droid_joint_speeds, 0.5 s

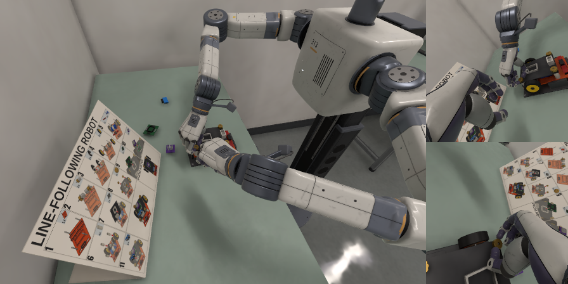R joints 88 21 -105 95 63 -43 40, 555 47 70, -1 0 -100, 68 73 -1, 8, tips 17 30 107, 18 63 108, 6 43 74, -10 40 66, -21 39 59. L joints 69 67 -70 103 121 -47 -48, 537 209 188, 13 -32 -94, -36 87 -34, 26, tips 15 -26 125, 24 -67 125, 7 -67 126, -10 -40 66, -21 -39 60. Torso joints 722. Base. Camera 646 549 657, -20 -65 -73, -97 25 4

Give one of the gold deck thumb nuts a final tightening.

[0.00, 0.00, 0.00, 0.00, 0.00, 0.00, 0.00, 1.00, 0.005, 0.043, -0.023, 0.007, -0.041, -0.028, 0.000, -0.001, -0.005, 0.000, 0.000, -0.006, 0.001, 0.000, -0.006, 0.00, 0.00, 0.00, 0.00, 0.00, 0.00, 0.00, 0.73, 0.000, 0.000, 0.000, 0.000, 0.000, 0.000, 0.000, 0.000, 0.000, 0.000, 0.000, 0.000, 0.000, 0.000, 0.000, 0.000, 0.000, 0.000, 0.000]
